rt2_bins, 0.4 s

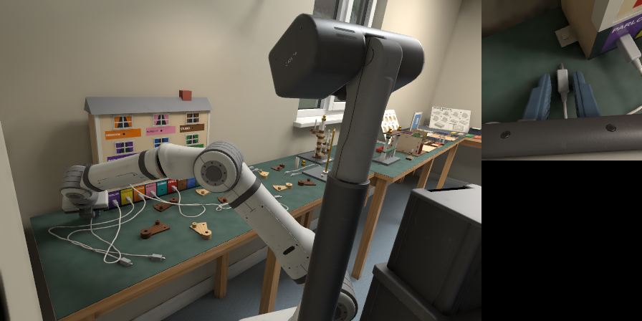R 504 585 778, 65 6 -76, 8 -100 -1, 24. Base. Camera -331 391 1246, 89 -32 -32, -31 -95 9

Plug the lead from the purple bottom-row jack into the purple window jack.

0 128 128 128 128 128 128 255 128 128 128
